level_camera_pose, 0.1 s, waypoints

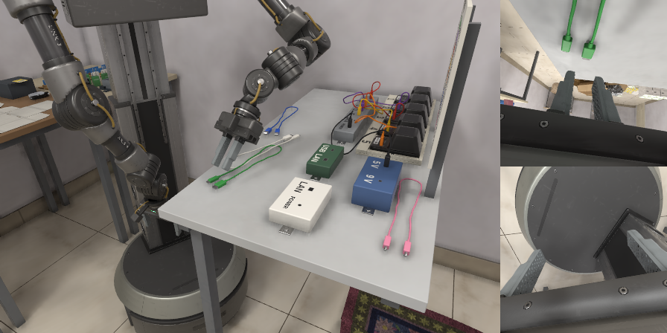R -333 733 912, -5 98 20, -94 -11 32, 110. L -84 380 708, -46 73 -51, 73 -1 -68, 25. Base. Camera 1239, -2 48 87, 100 4 0
R417683478495598520406489532110 L479595427454573449573499432025 B500500500

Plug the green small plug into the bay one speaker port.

L478599426453571447575499433025
